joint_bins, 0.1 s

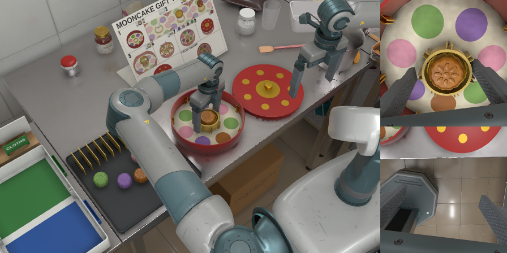R joints 109 59 -88 130 -71 98 -107, 440 -283 248, 0 0 -100, 0 -100 0, 128. L joints 93 9 -107 84 -86 74 -84, 623 -31 31, 0 0 -100, 37 -93 0, 96. Torso joints 707. Camera -117 444 1159, 53 -29 -80, -49 -87 0

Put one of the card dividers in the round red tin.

128 128 128 128 128 128 128 255 132 129 131 130 131 131 128 192 128
